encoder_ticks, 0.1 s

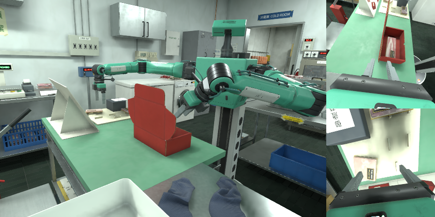R joints 96 77 -98 77 -88 87 11, 558 -650 114, 1 1 -100, 18 98 1, 110. L joints 82 38 -71 78 118 -79 -59, 678 128 220, -9 -69 -72, -99 13 0, 35. Torso joints 622. Base. Camera 1260 537 427, -73 -63 -26, -66 75 4
3136,2920,931,2927,1052,3038,2172,110,2983,2479,1243,2937,3393,1151,1380,35,622,0,0,2048

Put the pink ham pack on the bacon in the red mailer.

3120,2892,941,2782,1055,3043,2187,110,2982,2479,1243,2936,3394,1151,1380,35,622,0,0,2048
